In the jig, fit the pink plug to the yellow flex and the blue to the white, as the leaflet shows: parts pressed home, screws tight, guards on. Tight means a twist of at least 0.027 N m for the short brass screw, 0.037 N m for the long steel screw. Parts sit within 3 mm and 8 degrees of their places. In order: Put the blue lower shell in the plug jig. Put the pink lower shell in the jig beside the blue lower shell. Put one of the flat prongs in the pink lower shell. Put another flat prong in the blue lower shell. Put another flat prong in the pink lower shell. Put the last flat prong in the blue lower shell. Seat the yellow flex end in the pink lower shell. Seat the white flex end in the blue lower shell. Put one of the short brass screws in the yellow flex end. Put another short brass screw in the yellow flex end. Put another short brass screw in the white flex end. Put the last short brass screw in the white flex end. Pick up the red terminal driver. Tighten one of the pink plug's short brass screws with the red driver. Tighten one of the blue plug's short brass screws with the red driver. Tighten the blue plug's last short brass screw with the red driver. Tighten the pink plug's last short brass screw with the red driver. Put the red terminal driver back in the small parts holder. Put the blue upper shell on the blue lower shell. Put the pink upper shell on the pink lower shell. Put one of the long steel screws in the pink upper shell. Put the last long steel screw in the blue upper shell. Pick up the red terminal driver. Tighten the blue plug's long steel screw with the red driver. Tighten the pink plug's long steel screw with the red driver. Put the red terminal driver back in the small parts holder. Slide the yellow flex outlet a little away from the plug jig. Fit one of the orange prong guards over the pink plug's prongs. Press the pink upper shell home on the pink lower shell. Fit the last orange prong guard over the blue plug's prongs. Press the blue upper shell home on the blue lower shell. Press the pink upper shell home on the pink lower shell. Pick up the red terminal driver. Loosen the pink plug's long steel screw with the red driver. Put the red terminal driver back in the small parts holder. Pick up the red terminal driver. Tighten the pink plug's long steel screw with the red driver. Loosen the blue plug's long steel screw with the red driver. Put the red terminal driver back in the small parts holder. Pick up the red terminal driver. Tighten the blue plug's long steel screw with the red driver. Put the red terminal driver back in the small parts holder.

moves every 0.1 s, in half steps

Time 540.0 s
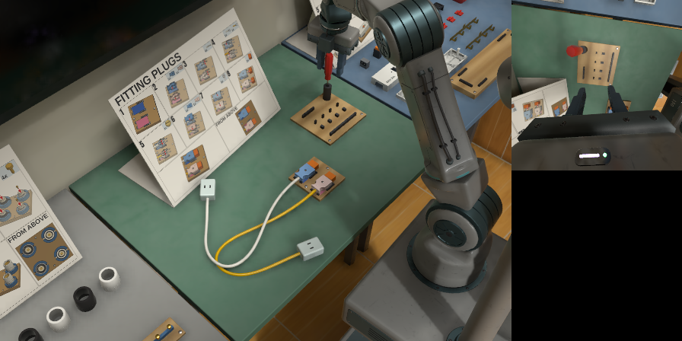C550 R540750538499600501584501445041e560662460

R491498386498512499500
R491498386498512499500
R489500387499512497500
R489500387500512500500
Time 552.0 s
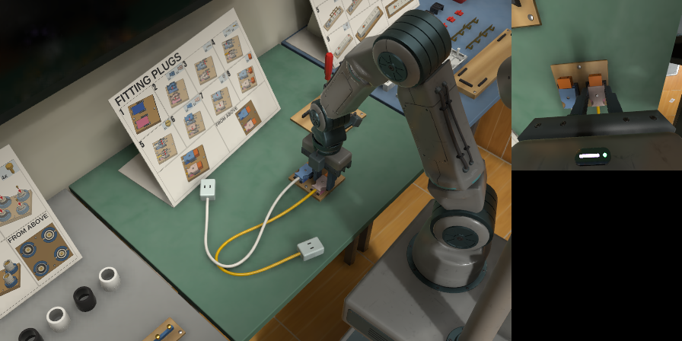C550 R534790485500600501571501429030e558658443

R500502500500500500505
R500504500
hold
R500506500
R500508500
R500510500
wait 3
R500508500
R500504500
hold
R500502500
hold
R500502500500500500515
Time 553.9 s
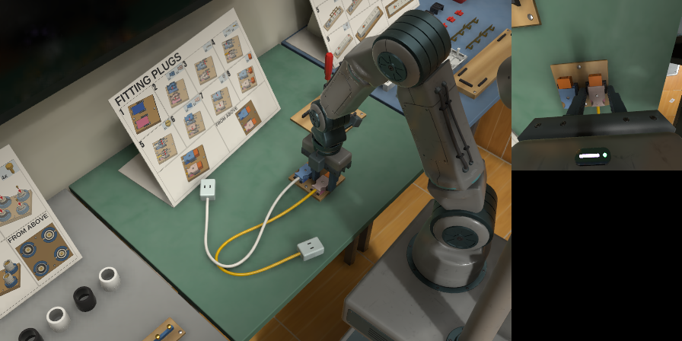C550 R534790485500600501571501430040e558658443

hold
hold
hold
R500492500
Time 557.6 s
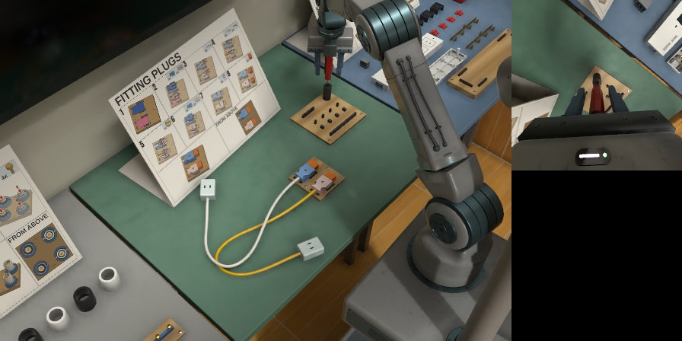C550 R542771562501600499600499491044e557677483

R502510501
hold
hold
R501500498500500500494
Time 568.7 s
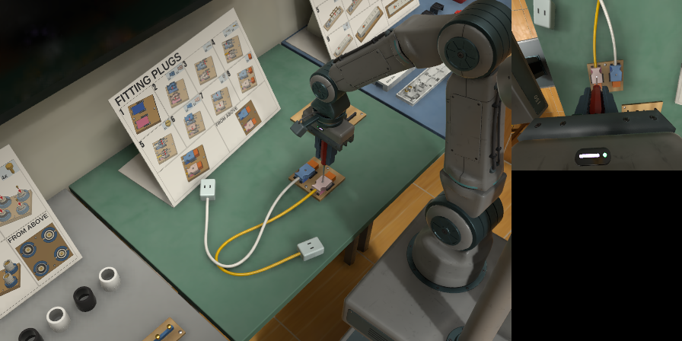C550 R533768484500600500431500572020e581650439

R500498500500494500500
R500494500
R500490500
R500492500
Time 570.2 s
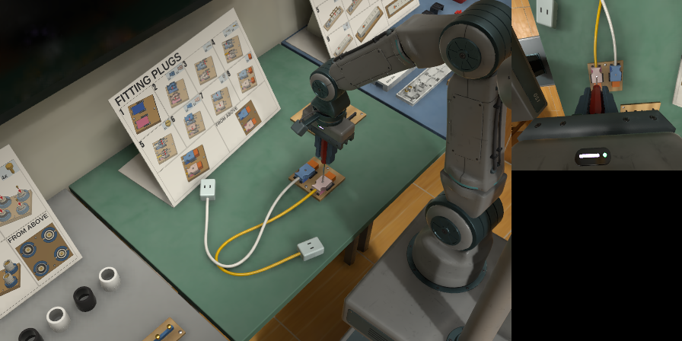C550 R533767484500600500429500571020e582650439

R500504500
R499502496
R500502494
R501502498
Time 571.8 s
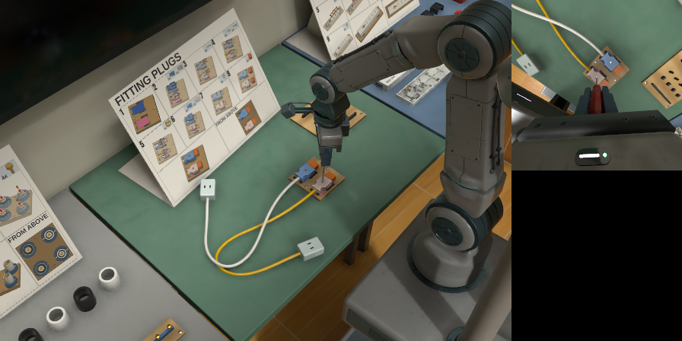C550 R533768484500600501507499600020e581650439

R498502499500628500500
R500502500500628500500
R500502500500628500500
R500502500500628500500
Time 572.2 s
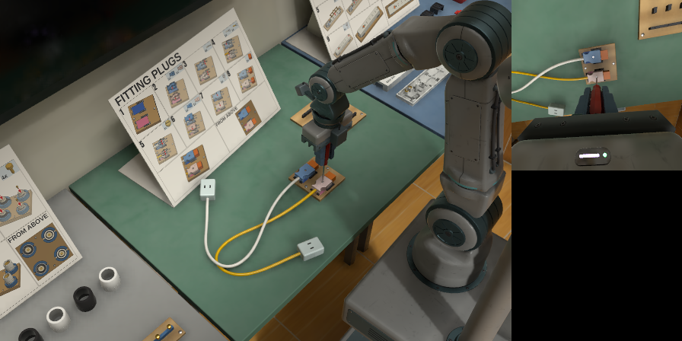C550 R533768484500600501582499557020e580650438

R500502500500628500500
R500502500500628500500
R499502502500628500500
R499502502500628500500
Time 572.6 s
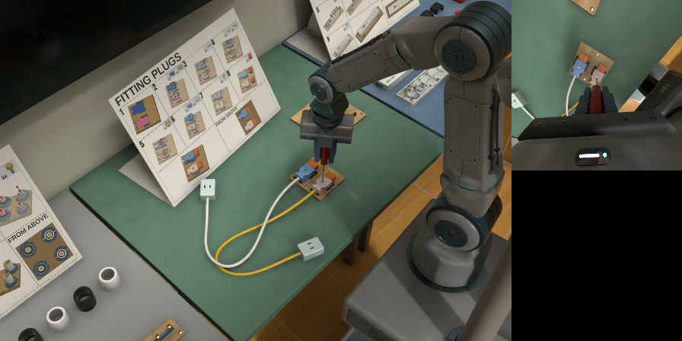C550 R533768484500600500596500471020e580650438

R500502500500618500500
R500498500500570500500
R500494500500508500500
R500494500500442500500
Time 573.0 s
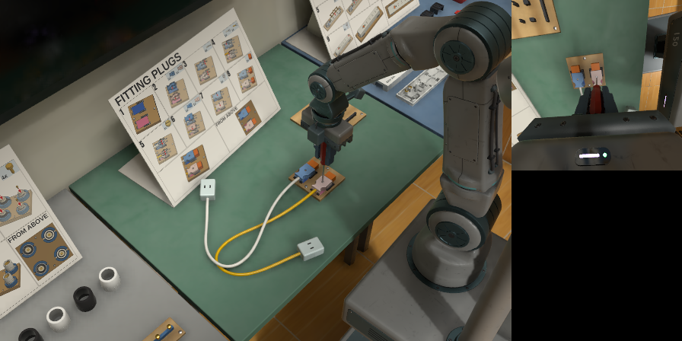C550 R533767484500600500570500429020e580650438

R502496501500398500500
R502498501500378500500
R500498500500376500500
R500500500500374500500
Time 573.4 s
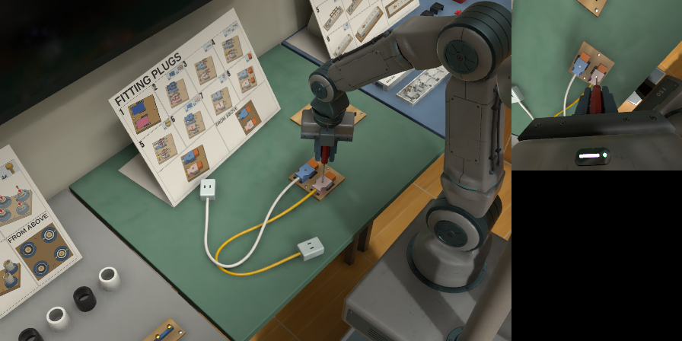C550 R533767484500600501599500489020e581650438

R501500498498374499500
R502500501498374499500
R500500500500374500500
R500500500500374500500
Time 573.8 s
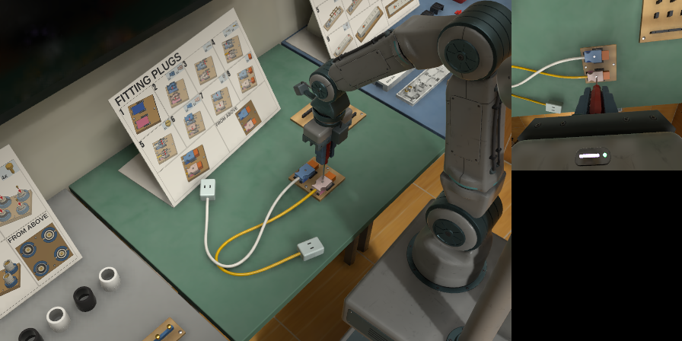C550 R533767484500600500571500570020e581650438

R500498500500374500500
R501498503500374500500
R499500502500374500500
R499502502500374500500
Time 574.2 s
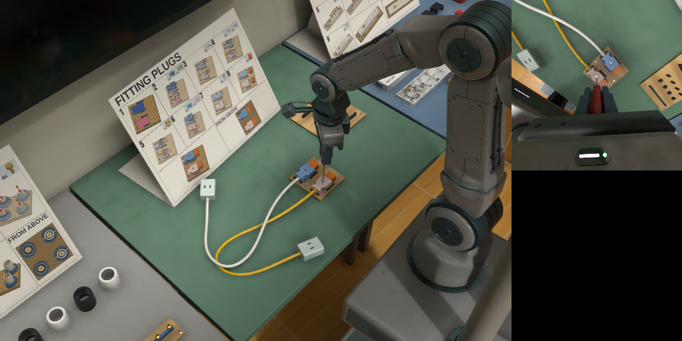C550 R533767484500600501490499599020e582650438

R499504502500380500500
R500504500500422500500
R501504498
R501502496
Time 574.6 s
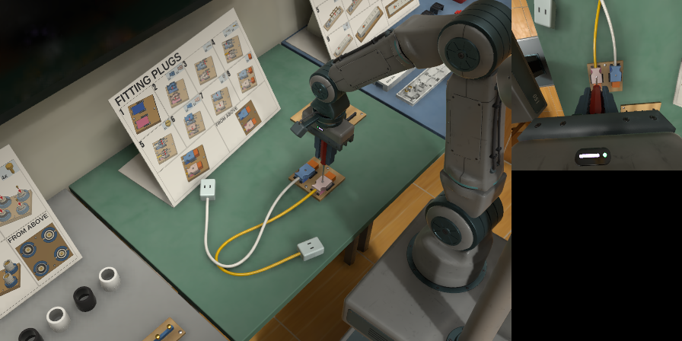C550 R533768484500600501429499571020e581650439

R501502496500500500500
R501500498
R499502502
R499502502498510499500
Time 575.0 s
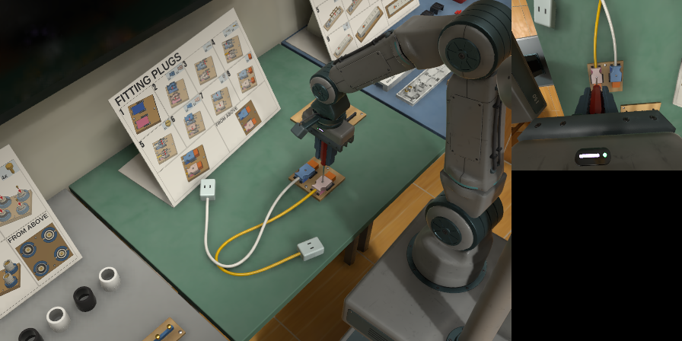C550 R533768484500600501429499571020e581650439

R500502500500518500500
R500502500500514500500
hold
hold
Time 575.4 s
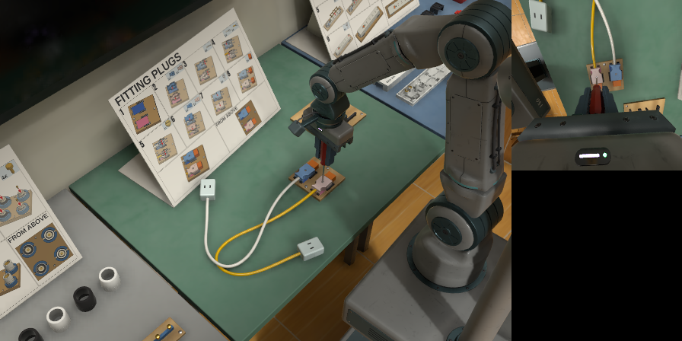C550 R533768484500600501435499576020e581650439

hold
hold
hold
R500502500500550500500
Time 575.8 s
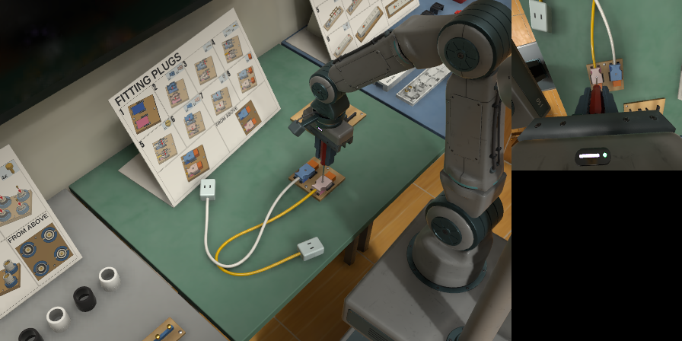C550 R533768484500600501435499576020e581650439

R500502500500600500500
R500502500500626500500
R500502500500628500500
R500502500500628500500
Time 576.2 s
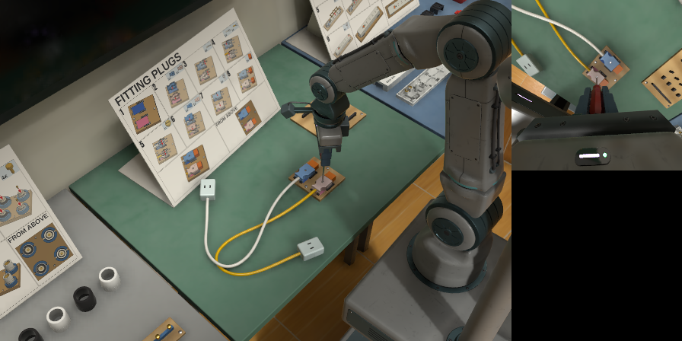C550 R533768484500600501496499600020e581650439

R500502500500628500500
R500502500500628500500
R500502500500628500500
R498502499500628500500
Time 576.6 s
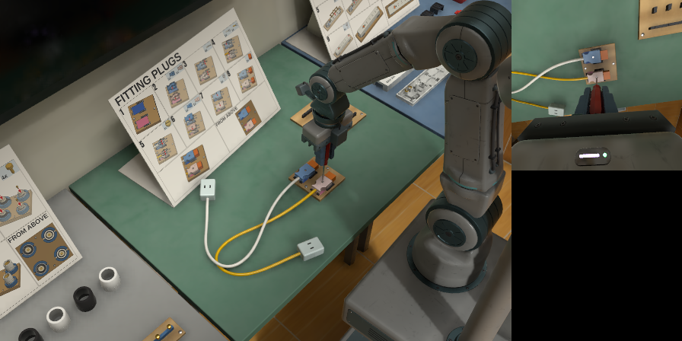C550 R533768484500600501582500557020e580650438

R500502500500628500500
R500502500500628500500
R500502500500628500500
R500502500500628500500
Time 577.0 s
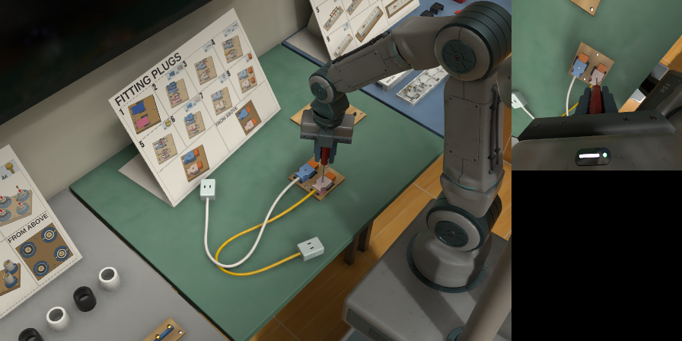C550 R533768484500600500596500471020e580650438

R500502500500618500500
R500498500500568500500
R500494500500508500500
R500492500500442500500
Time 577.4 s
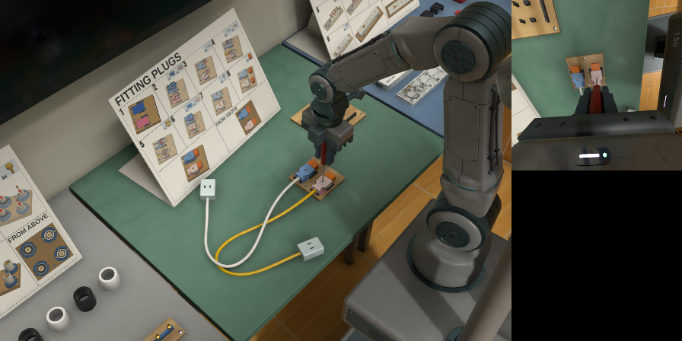C550 R533768484500600500569500427020e580650438

R500496500500398500500
R500498500500378500500
R500500500500376500500
R500500500500374500500
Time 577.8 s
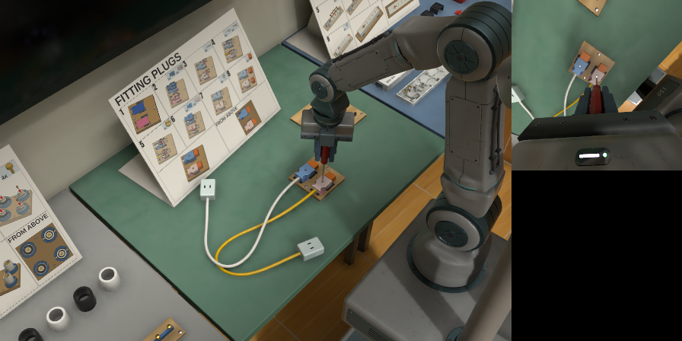C550 R533767484500600501600500499020e581650438

R500500500500374500500
R500500500500374500500
R502500501500374500500
R502500501501374498500
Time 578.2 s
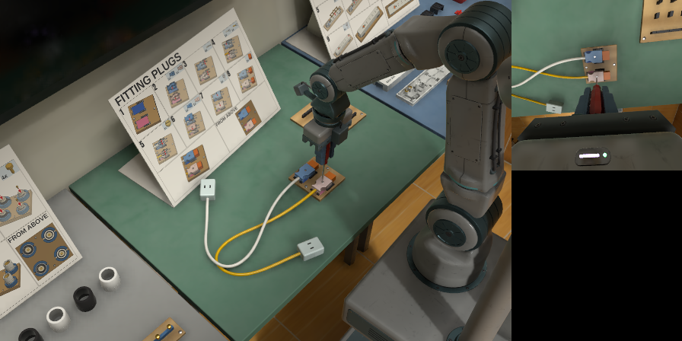C550 R533767484499600501563500578020e581650438

R502500501501374498500
R500498500500374500500
R499500502500372500500
R499502502500372500500
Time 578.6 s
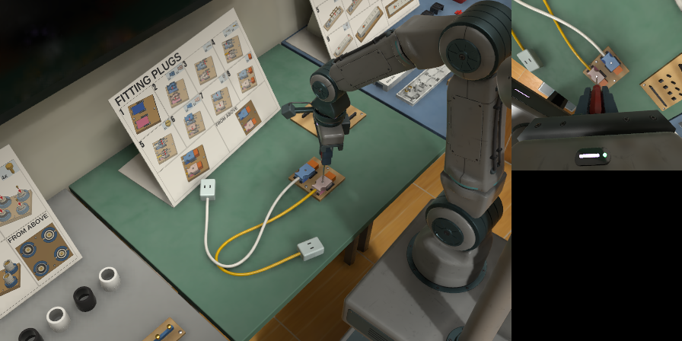C550 R533767484499600501478499598020e582650438

R499504502500382500500
R500502500500424500500
R501502498500470500500
R499502496500494500500
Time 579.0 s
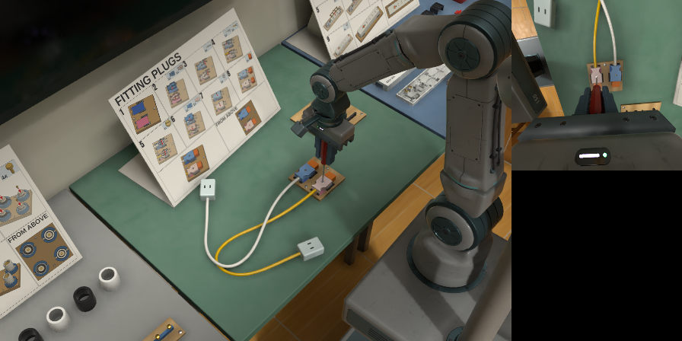C550 R533768484499600501430499571020e581650439

R499502496
R501502498
R501502503
R501502503498510499500
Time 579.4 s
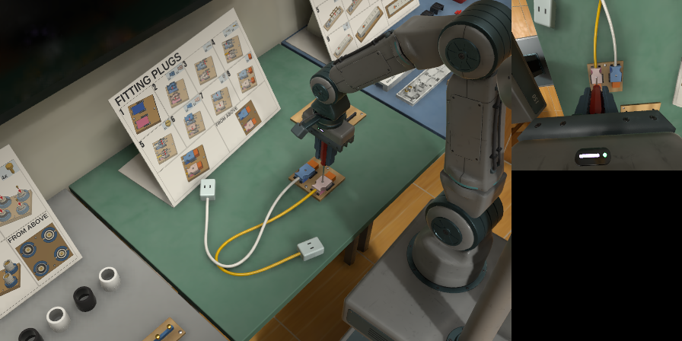C550 R533768484499600501429499571020e581650439

R500502500500518500500
R500502500500514500500
R500502500500506500500
hold
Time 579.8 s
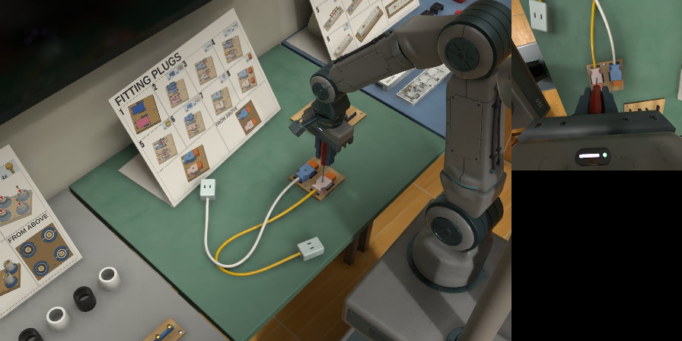C550 R533768484499600501435499576020e581650439

hold
R500502500500550500500
R500502500500600500500
R500502500500626500500
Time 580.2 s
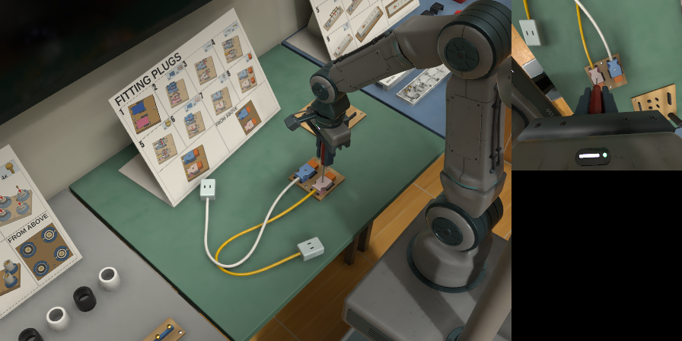C550 R533768484499600501454499589020e581650439

R500502500500628500500
R500502500500628500500
R500502500500628500500
R500502500500628500500
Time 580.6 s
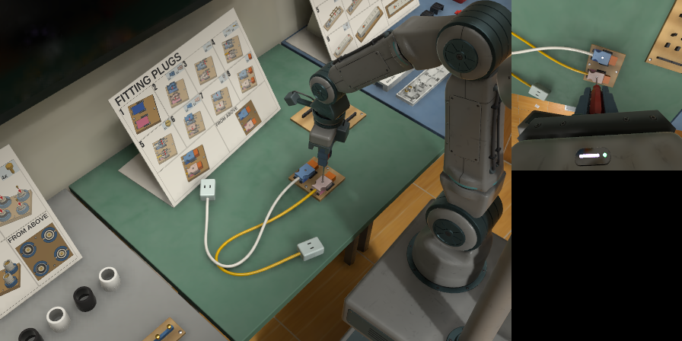C550 R533768484500600501550499587020e581650438

R500502500500628500500
R500502500500628500500
R500502500500628500500
R500502500500628500500
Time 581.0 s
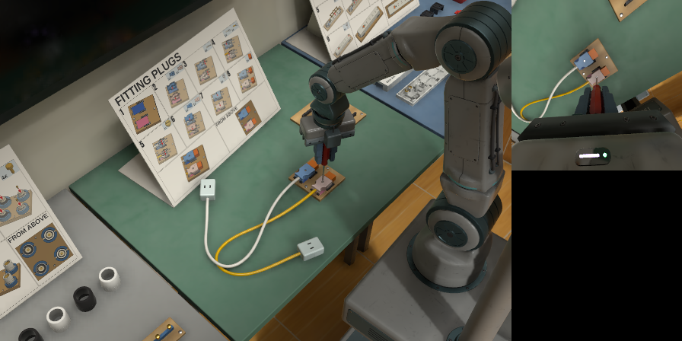C550 R533768484500600501599500515020e580650438

R500502500500628500500
R499502502500628500500
R499502502500618500500
R500498500500568500500
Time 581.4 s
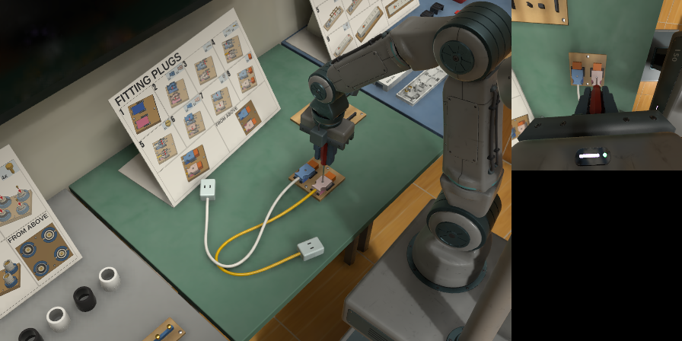C550 R533768484500600500575500433020e579651438

R500494500500506500500
R500494500500442500500
R500496500500400500500
R500498500500380500500
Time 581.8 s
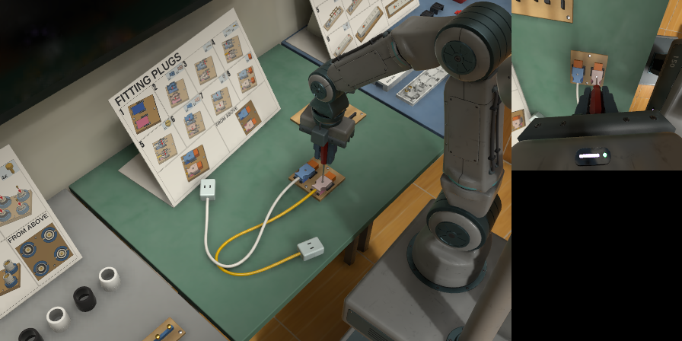C550 R533767484500600500585500447020e580650438

R502498501500374500500
R502500501500374500500
R500500500500374500500
R500500500498374499500
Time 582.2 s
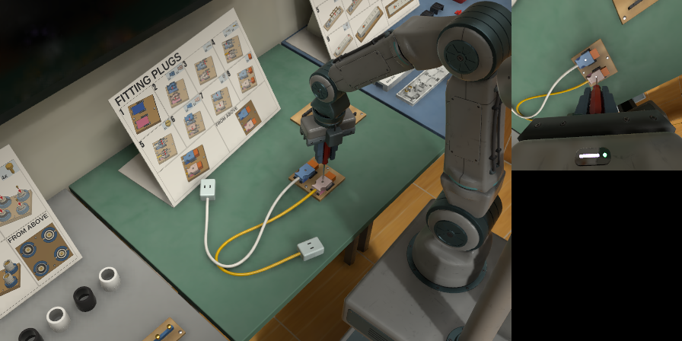C550 R533767484500600501590500543020e581650438

R500498500500374500500
R500500500500374500500
R502500501500374500500
R500500500500372500500
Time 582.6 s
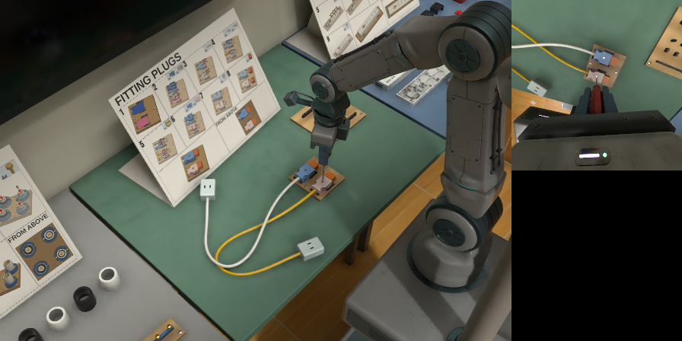C550 R533767484500600501523499597020e581650438

R499500502500374500500
R500500500500374500500
R499504502500382500500
R500504500500422500500
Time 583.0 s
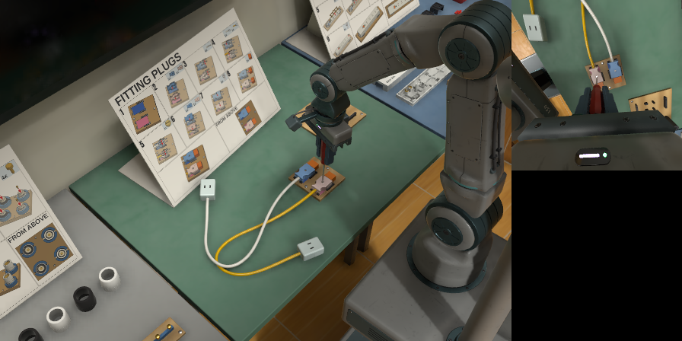C550 R533767484499600500440499580020e581650439

R500504500
R501502496
R500502494500500500500
R501502498
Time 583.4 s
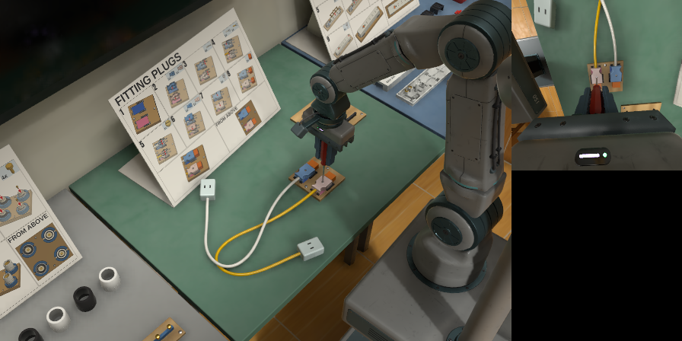C550 R533768484499600501430499571020e581650439

R499502502
R501502503498510499500
R500502500500518500500
hold
